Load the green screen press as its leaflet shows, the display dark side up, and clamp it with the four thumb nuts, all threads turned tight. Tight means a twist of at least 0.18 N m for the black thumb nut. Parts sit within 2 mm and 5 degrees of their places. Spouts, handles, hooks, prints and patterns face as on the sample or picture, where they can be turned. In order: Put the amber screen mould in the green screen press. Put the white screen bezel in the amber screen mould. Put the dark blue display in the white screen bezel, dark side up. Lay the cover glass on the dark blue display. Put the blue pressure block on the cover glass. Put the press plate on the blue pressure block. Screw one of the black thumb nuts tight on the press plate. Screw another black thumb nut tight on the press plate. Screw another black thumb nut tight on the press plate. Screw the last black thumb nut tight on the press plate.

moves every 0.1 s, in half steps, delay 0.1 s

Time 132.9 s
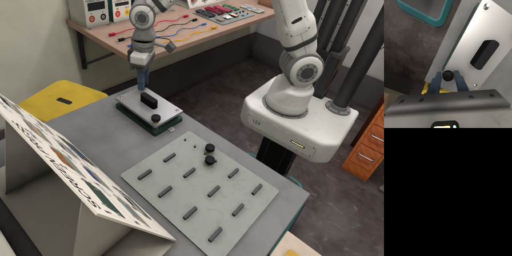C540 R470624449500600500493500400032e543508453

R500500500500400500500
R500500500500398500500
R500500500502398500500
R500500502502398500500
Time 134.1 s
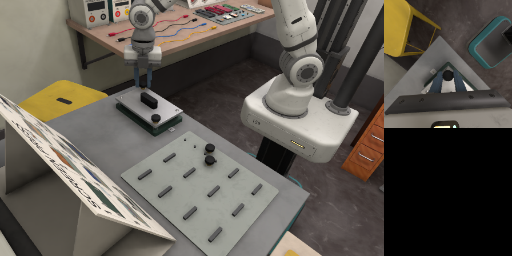C540 R470624449500600500599500514026e543508453

R500500500500578500500
R500500500500600500500
R500500500500608500500
R500500500500610500500
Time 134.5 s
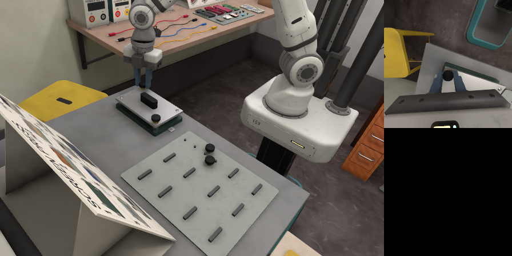C540 R470624449500600500592500460025e543508453

R500500500500610500500
R500500500500610500500
R500500500500610500500
R500500500500610500500
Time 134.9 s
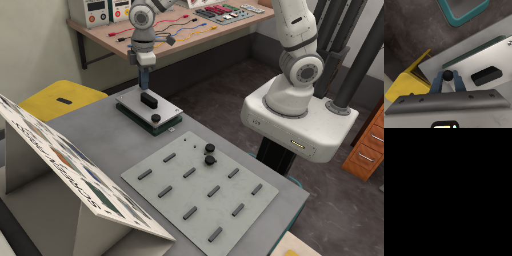C540 R470624449500600500533500406025e543508453

R500500500500610500500
R500500500500610500500
R500500500500610500500
R500500500500612500500
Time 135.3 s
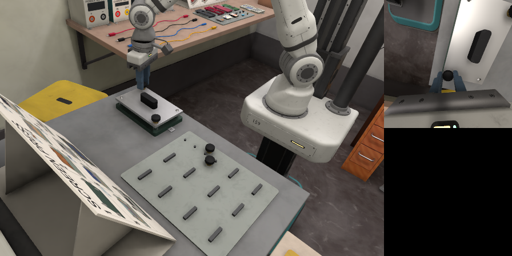C540 R470624449500600500452500412025e543508453

R500500502500612500500
R500500502500610500500
R500500502500610500500
R500500502500610500500
